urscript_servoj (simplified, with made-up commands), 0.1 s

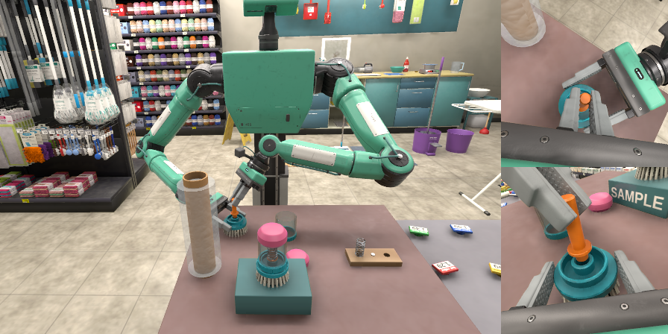R joints -8 45 -34 118 -89 23 -65, 410 -103 36, 42 86 -29, 89 -45 -1, 75. L joints 53 21 -85 123 -148 69 38, 410 -102 112, 30 -55 -78, -88 -48 0, 13. Torso joints 875. Camera 1229 32 573, -92 -9 -38, -9 100 -3
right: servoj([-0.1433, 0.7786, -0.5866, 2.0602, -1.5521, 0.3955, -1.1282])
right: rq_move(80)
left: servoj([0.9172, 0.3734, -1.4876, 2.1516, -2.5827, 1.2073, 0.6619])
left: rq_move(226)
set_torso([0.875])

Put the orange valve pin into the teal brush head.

right: servoj([-0.1432, 0.7770, -0.5868, 2.0577, -1.5493, 0.3961, -1.1313])
right: rq_move(93)
left: servoj([0.9096, 0.3760, -1.4914, 2.1449, -2.5913, 1.1972, 0.6585])
left: rq_move(234)
